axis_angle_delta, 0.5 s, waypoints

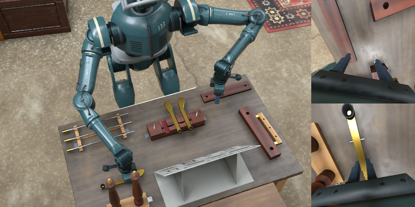R 591 -263 22, 0 0 -100, -100 0 0, 18. L 336 280 104, 1 0 -100, 88 -47 1, 72. Base. Camera 1405 -355 1750, -56 16 -82, 31 95 -2

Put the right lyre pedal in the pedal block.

right position: -0.6 0.5 4.4; rotation: 0.01 -0.01 1.00 2.0; gripper: 0.0
left position: -7.0 13.2 -4.8; rotation: 0.00 0.00 1.00 28.5
base: 0.0 0.0 0.0
